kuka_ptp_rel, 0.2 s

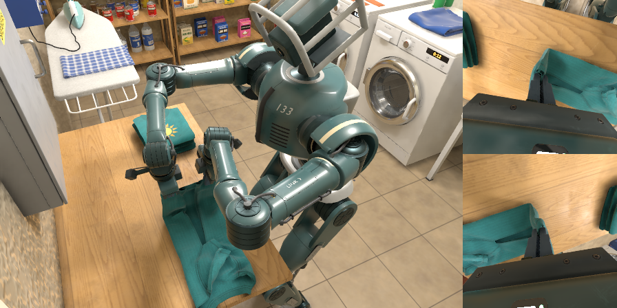R joints 93 11 -98 87 -84 98 77, 431 -33 132, -10 -24 -97, -1 -97 24, 3. L joints 92 19 -96 124 -101 71 -72, 311 -33 132, 9 -25 -96, -1 97 -26, 3. Torso joints 379. Base. Camera 548 682 928, -30 -67 -68, -91 41 0

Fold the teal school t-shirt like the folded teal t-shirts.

R: PTP_REL {A1 1.13, A2 -4.08, A3 0.27, A4 -3.43, A5 1.08, A6 2.36, A7 0.62}
R: GRIP(1.7)
L: PTP_REL {A1 0.50, A2 4.59, A3 1.40, A4 2.85, A5 1.35, A6 -0.74, A7 -1.80}
L: GRIP(0.5)
